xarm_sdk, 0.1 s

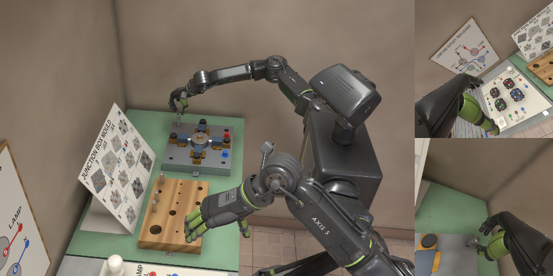R 572 -505 134, 3 -5 -100, 87 -49 5, 28, tips 15 25 125, 24 69 125, 7 68 125, -10 41 65, -21 39 59. L 353 389 471, 0 0 -100, -100 0 0, 96, tips 15 12 123, 21 -106 124, 4 -106 125, -13 -107 122, -28 -104 102. Base. Camera 350 936 1173, 5 -77 -63, -100 -9 3
right.set_servo_cartesian([572.1, -504.6, 133.6, 177.2, 1.4, 60.8])
right.set_gripper_position(250)
right.move_thumb(14.7, 25.1, 124.6)
right.move_index(24.0, 68.7, 125.2)
right.move_middle(6.5, 68.0, 125.3)
right.move_ring(-10.3, 41.1, 64.9)
right.move_little(-21.4, 39.0, 59.1)
left.set_servo_cartesian([353.0, 388.7, 470.6, 179.9, -0.1, -90.0])
left.set_gripper_position(850)
left.move_thumb(15.0, 12.0, 123.1)
left.move_index(21.1, -105.7, 124.2)
left.move_middle(4.0, -106.2, 125.3)
left.move_ring(-12.6, -106.9, 121.5)
left.move_little(-28.2, -104.4, 102.2)
base.move(0.0, 0.0, 0.0)

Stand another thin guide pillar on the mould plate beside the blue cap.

right.set_servo_cartesian([572.0, -495.6, 141.1, 177.3, 1.4, 60.3])
right.set_gripper_position(259)
right.move_thumb(14.7, 24.1, 124.6)
right.move_index(24.0, 68.8, 125.2)
right.move_middle(6.5, 69.0, 125.3)
right.move_ring(-10.3, 40.1, 65.7)
right.move_little(-21.3, 38.9, 59.6)
left.set_servo_cartesian([352.9, 388.7, 470.6, 179.9, -0.1, -90.0])
